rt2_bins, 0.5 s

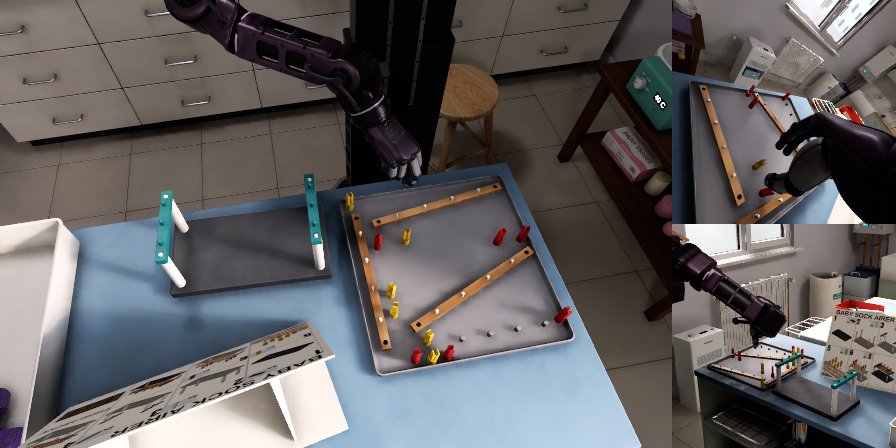R 386 -133 165, 1 1 -100, 76 65 1, 31, tips 13 17 105, 20 61 106, 6 61 106, -9 34 55, -18 33 50. Base. Camera 879 -307 809, -53 7 -84, 17 99 -3

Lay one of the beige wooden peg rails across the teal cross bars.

0 119 182 72 128 128 54 156 128 128 128 128 128 128 128 128 128 128 128 128 128 128 128 128 128 128
